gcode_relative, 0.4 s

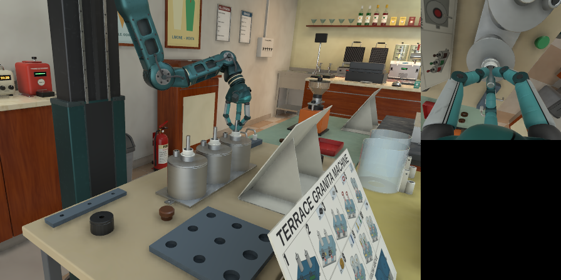R 315 324 969, 0 0 -100, -99 13 0, 8, tips 0 -12 152, 10 6 153, -11 6 152. Base. Camera 859 -640 1246, -54 79 -29, 82 58 5

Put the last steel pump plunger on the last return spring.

G91 G1 X-0.6 Y-0.5 Z15.6 A0.0 B0.0 C0.0 S14.1
M100 (thumb) 0.0 -6.0 -0.4
M100 (index) 4.8 2.0 -0.3
M100 (middle) -4.9 2.1 -0.2
